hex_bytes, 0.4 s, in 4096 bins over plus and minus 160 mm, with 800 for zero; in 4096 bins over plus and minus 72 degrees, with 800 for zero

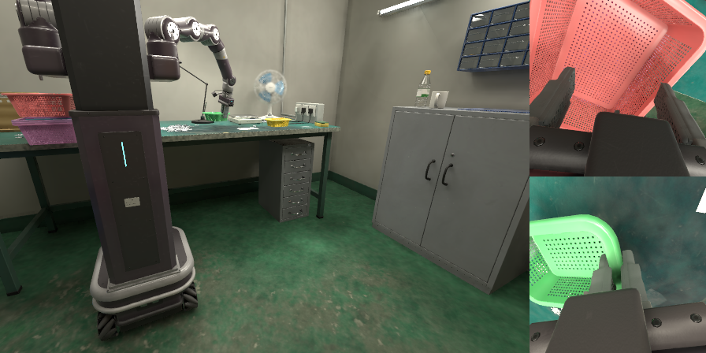R -262 136 1600, -21 96 18, 72 27 -63, 13. L -917 -51 1145, 1 100 0, 79 0 61, 94. Base. Camera 963, 1 32 95, 100 -2 0

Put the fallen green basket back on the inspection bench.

80B853922800800800E6C800800800800800800000800800800
